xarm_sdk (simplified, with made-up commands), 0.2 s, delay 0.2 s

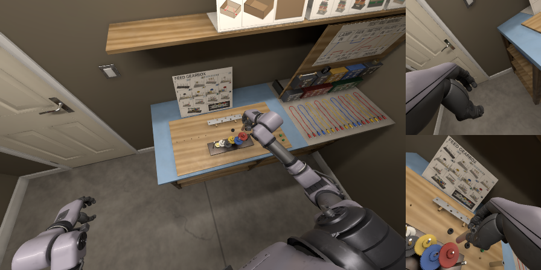R 471 -460 205, 7 -3 -100, 96 -28 8, 8, tips 16 34 124, 21 57 125, 5 57 125, -12 43 56, -28 40 51. L 441 389 206, 0 0 -100, -100 0 0, 44, tips 15 -18 124, 23 -76 126, 5 -76 125, -13 -76 122, -34 -77 109. Base. Head -29 62. Camera 216 -32 871, 41 -23 -88, -49 -87 0
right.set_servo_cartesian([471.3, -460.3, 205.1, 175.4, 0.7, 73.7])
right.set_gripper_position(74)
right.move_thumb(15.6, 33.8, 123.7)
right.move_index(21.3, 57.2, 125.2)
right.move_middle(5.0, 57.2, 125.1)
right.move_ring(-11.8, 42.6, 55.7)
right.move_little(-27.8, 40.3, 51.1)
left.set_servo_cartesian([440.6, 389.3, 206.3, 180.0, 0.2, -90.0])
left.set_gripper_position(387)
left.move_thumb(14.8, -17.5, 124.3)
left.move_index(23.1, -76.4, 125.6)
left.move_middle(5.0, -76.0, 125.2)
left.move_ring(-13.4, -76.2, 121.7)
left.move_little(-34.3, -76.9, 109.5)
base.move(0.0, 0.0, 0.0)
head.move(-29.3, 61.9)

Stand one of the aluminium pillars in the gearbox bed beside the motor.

right.set_servo_cartesian([479.0, -367.2, 220.1, 175.8, 0.7, 81.4])
right.set_gripper_position(0)
right.move_thumb(18.0, 52.7, 116.8)
right.move_index(20.4, 46.6, 121.3)
right.move_middle(5.0, 48.5, 120.9)
right.move_ring(-11.6, 42.2, 55.9)
right.move_little(-27.5, 39.9, 51.3)
left.set_servo_cartesian([440.6, 389.4, 206.4, 180.0, 0.2, -90.0])
left.set_gripper_position(389)
left.move_thumb(14.4, -16.9, 124.1)
left.move_index(23.5, -76.4, 125.7)
left.move_ring(-13.6, -76.0, 121.7)
left.move_little(-34.7, -76.6, 109.5)
base.move(0.0, 0.2, 0.0)
head.move(-29.2, 61.8)
